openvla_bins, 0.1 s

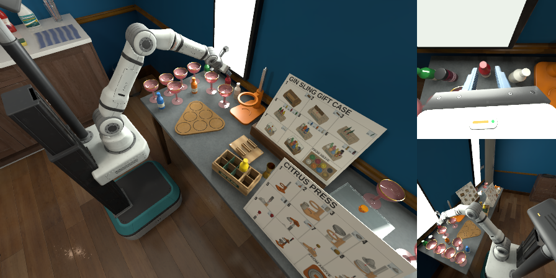R 113 -413 1226, 48 9 87, 69 58 -44, 38. Base. Camera 857, 0 -62 -79

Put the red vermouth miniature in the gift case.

130 128 136 128 128 128 88 128 128 128
